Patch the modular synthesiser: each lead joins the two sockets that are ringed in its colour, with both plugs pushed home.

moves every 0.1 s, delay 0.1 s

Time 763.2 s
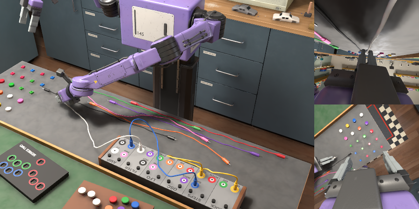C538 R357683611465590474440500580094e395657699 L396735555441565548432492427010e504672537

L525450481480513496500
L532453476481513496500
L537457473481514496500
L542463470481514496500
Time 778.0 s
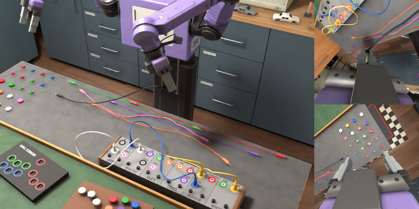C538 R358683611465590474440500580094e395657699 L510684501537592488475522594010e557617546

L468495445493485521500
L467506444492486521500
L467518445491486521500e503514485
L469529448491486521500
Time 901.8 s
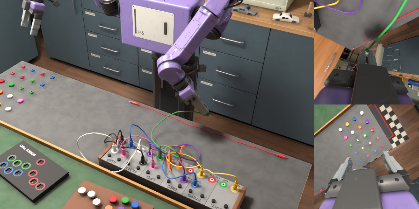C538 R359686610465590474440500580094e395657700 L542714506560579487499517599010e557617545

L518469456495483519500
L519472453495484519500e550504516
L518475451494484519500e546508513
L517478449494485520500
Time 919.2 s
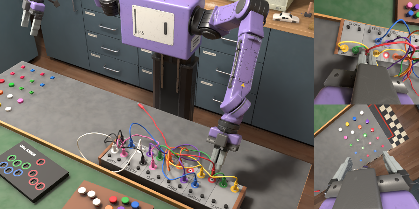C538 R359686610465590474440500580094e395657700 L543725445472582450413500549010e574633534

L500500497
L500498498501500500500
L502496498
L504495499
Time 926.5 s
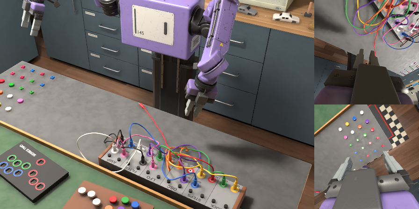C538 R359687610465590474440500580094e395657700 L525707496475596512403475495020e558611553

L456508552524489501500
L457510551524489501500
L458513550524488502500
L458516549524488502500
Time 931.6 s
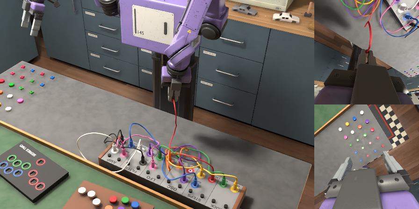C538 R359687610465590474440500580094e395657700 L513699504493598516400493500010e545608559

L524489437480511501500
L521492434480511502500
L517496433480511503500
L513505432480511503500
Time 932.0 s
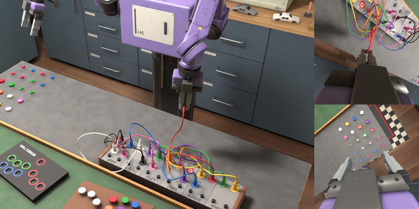C538 R359687610465590474440500580094e395657700 L521695485493600496401494513010e549609556

L509514433480511503500
L506530440480512504500
L504543449481512504500
L503555462481512505500
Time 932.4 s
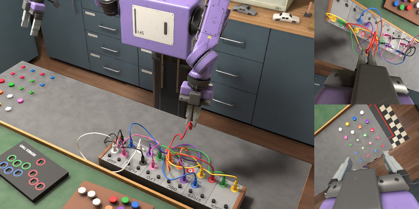C538 R359687610465590474440500580094e395657700 L525697465488596476404495526010e552614548

L502559473481513505500
L501556483481513505500
L500549489482513504500
L499538494487510503500
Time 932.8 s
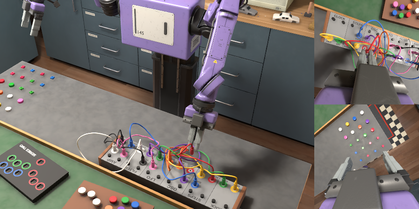C538 R359687610465590474440500580094e395657700 L526714455479589459409497540010e558621540

L499529496491507502500
hold
L499510498
hold
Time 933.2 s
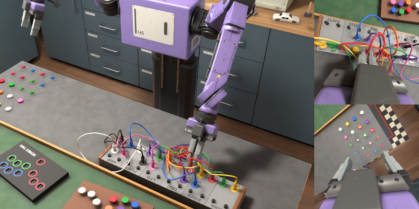C538 R359687610465590474440500580094e395657700 L526724454472582451413500549010e563626536

hold
hold
hold
L500504498
L500506498
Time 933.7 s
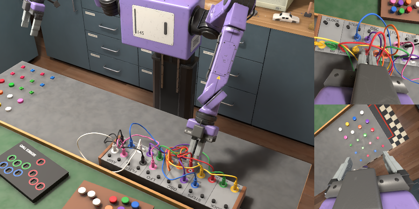C538 R359687610465590474440500580094e395657700 L526725454472582450413500549010e564626536

L500508498
L499508498
L499509498
L499509498
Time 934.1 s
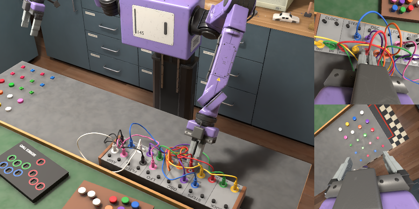C538 R359687610465590474440500580094e395657700 L526726454472582450413500549010e564627536

L500509498
L500509498
L500510499
L501510499
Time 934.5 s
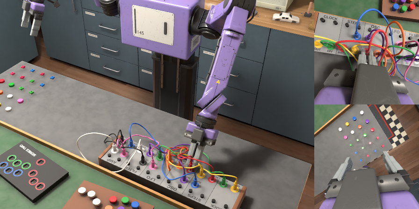C538 R359687610465590474440500580094e395657700 L526728454472582450413500549010e564628535

L501511499
L501512499501500500500
L502513499
L502513499
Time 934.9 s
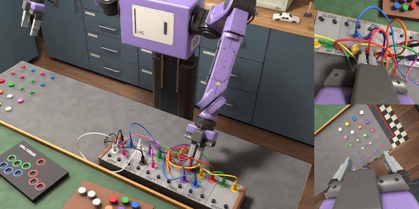C538 R359687610465590474440500580094e395657700 L526730454471581449413500549010e564629534

L502515500
L503518500
L503520500
L503522500
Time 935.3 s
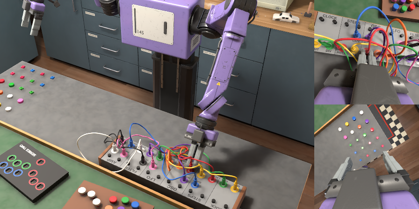C538 R359687611465590473440501580094e395657700 L526730454470580448413500549010e565630533

L504525500
L504527500
L505530500
R501501493 L500506494501500500500
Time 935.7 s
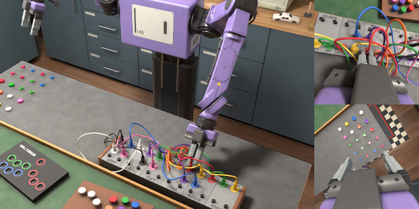C538 R359687611465590473440501580094e395657700 L526730454470579446413500549010e565630533

R501501492
hold
hold
hold
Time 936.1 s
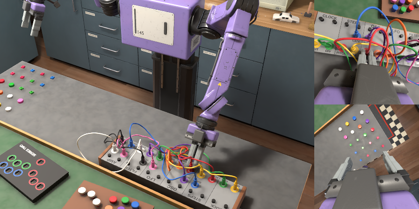C538 R359687610465590474440500580094e395657700 L526730454469579447413499549010e566630534

hold
L500503497
L500501498
hold
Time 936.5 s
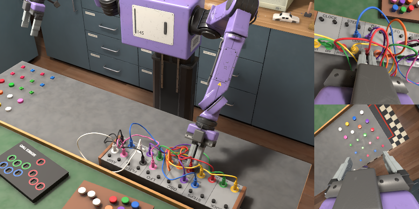C538 R359687610465590474440500580094e395657700 L526730454469579447413499549010e566630534

hold
hold
hold
hold
L499501498500500500510
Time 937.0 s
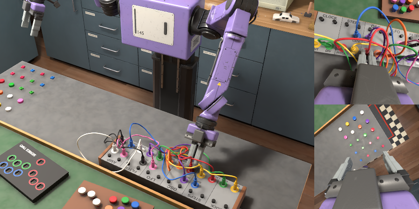C538 R359687610465590474440500580094e395657700 L526730454470579447413499549010e565629534

hold
hold
hold
L501498501
L504491506
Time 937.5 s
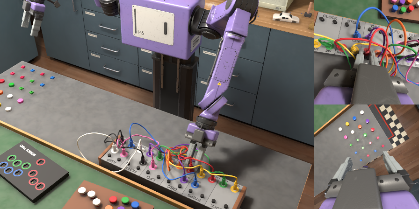C538 R359687610465590474440500580094e395657700 L526729454470579447413499549020e565629534

L509479513
L513469521
L516461527
L519457531
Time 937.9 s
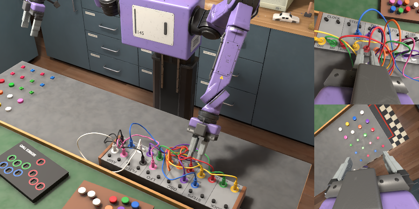C538 R359687610465590474440500580094e395657700 L528724458470579447413499549020e568624539

L518462529
L514472522
L509483515501500499500e509480536
L506489510e497480531
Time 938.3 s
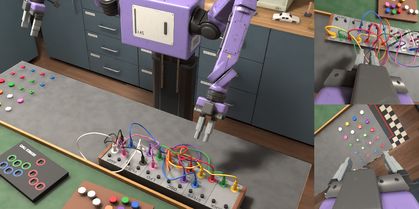C538 R359687610465590474440500580094e395657700 L534711467469579447413499549020e574615552

L506491508e483478529
L505490508e474477530
L505489507e470478530
L505487507e469480531
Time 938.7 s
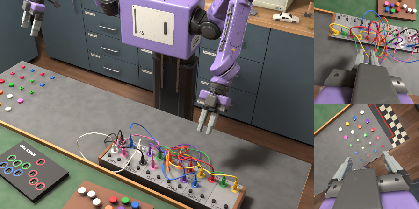C538 R359687610465590474440500580094e395657700 L536707471470580448413500549020e568610557

L510481514e454479540
L516472522e437480551
L519464528e429485557
L519461529e433493555
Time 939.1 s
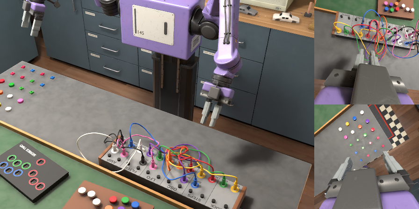C538 R359687609465590474440500580094e395657700 L540702476471580448413500549020e553604565

L516466526e447498547
L514474521e462501539
L509485513e477501529
L505494507e490500521
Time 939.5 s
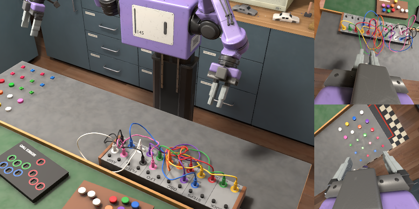C538 R359687610465590474440500580094e395657700 L545690485470579447413500549020e533604577

Le497499515
hold
hold
hold
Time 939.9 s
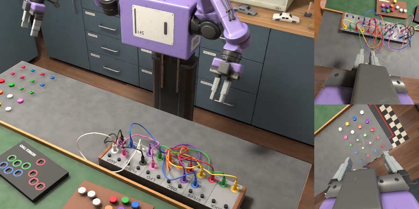C538 R359687610465590474440500580094e395657700 L546688488470579447413500549020e530604579

hold
L500501498
hold
L501501499
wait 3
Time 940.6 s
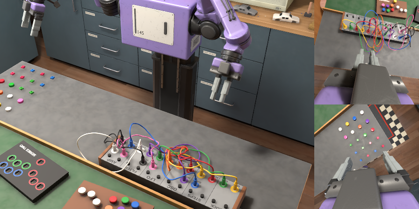C538 R359687610465590474440500580094e395657700 L547688488470580447413500549020e530604579

hold
hold
hold
hold
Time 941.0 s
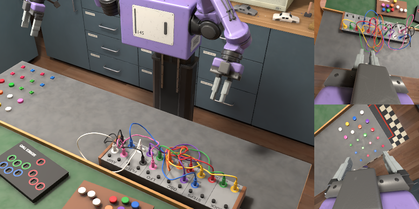C538 R359687610465590474440500580094e395657700 L547688488470580447413500549020e530604579

hold
hold
hold
hold
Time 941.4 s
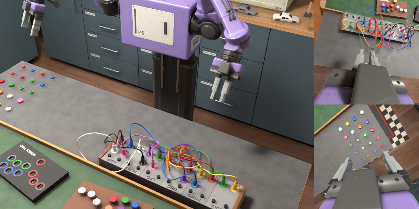C538 R359687610465590474440500580094e395657700 L547688488470580447413500549020e530604579

done
